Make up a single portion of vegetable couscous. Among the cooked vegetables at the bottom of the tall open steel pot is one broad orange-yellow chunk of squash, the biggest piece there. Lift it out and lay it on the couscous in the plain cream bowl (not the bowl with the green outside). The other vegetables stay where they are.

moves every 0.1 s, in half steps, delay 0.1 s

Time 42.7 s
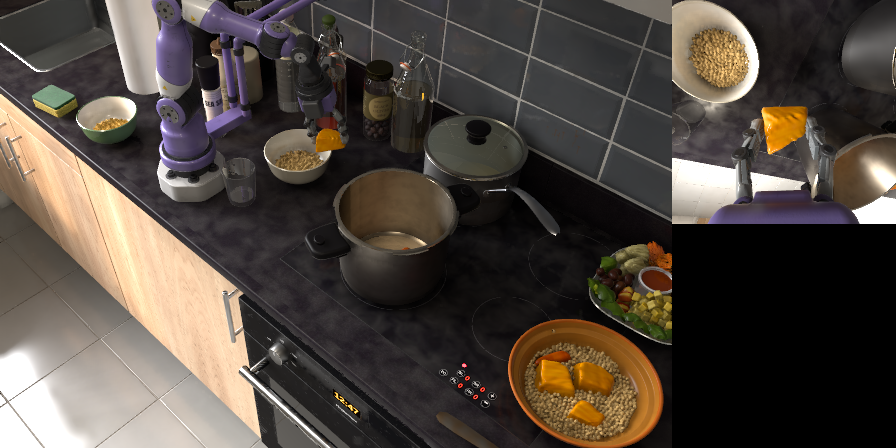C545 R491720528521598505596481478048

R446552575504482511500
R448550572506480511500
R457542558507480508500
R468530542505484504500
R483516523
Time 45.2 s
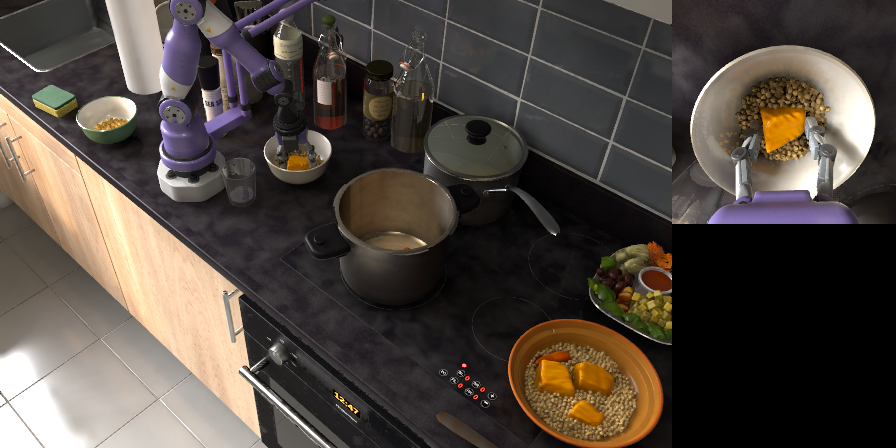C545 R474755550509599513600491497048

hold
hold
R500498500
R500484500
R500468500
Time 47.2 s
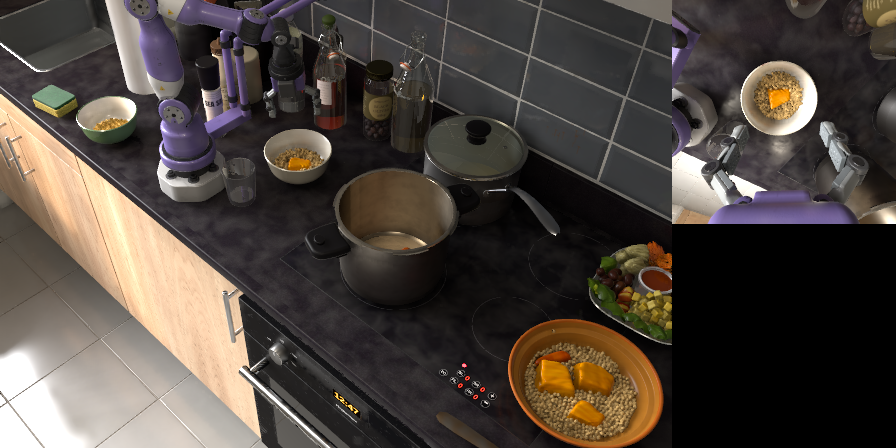C545 R474722550509599513600491497082

hold
hold
hold
hold
hold
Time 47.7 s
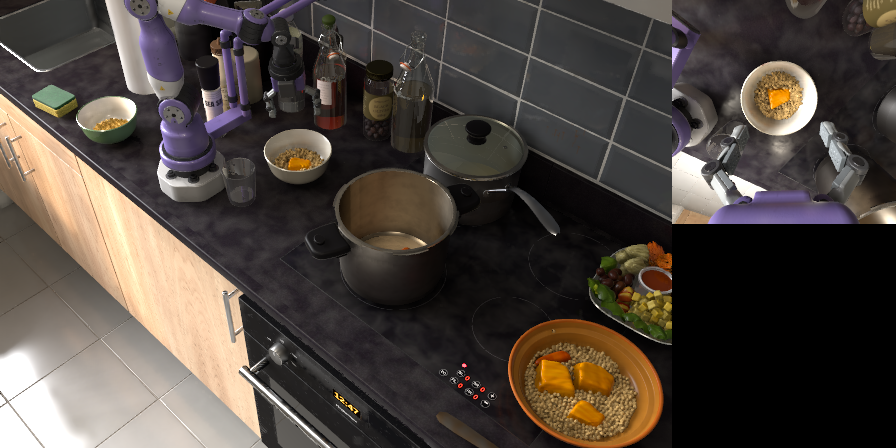C545 R474722550509599513600491497082

hold
hold
hold
hold
hold
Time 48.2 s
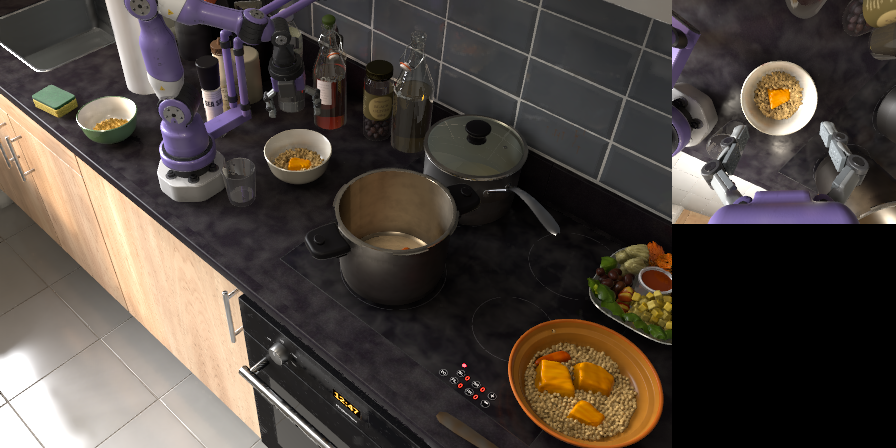C545 R474722550509599513600491497082

hold
hold
hold
hold
hold
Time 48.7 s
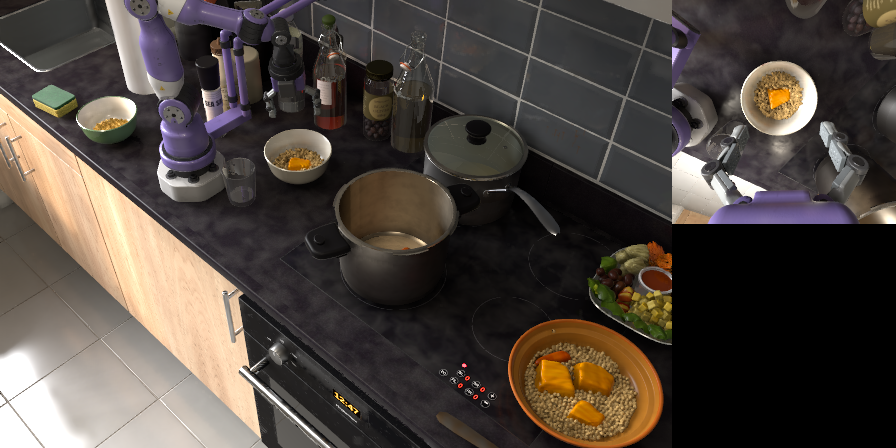C545 R474722550509599513600491497082

hold
hold
hold
hold
hold
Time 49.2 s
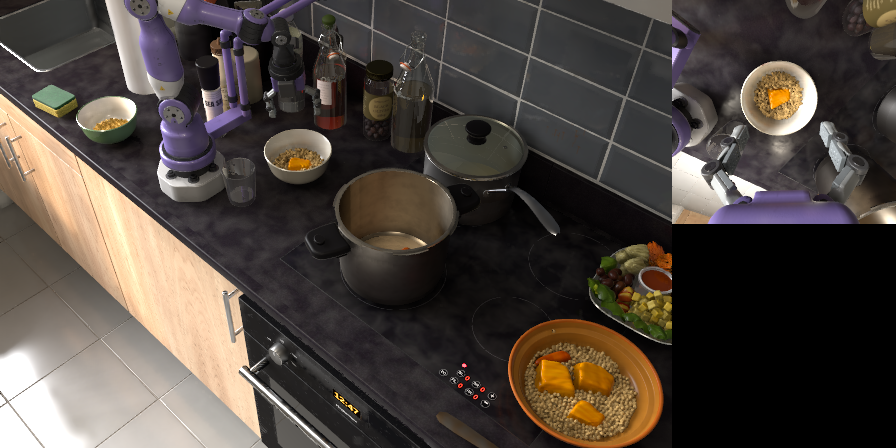C545 R474722550509599513600491497082

done
